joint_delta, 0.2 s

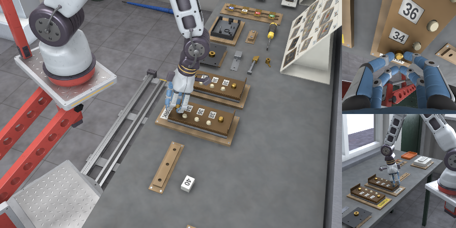R joints 57 34 128 -9 32 79, 440 -318 58, -20 16 -97, -62 -79 0, 18, tips 18 -17 147, 18 18 147, -18 8 147, -18 -8 147. Torso joints 459. Base. Camera -115 -864 830, 49 49 -72, 71 -70 1

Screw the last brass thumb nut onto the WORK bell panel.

R503500499513502515487t500509497i500488496m500490495r500511495 B500500500
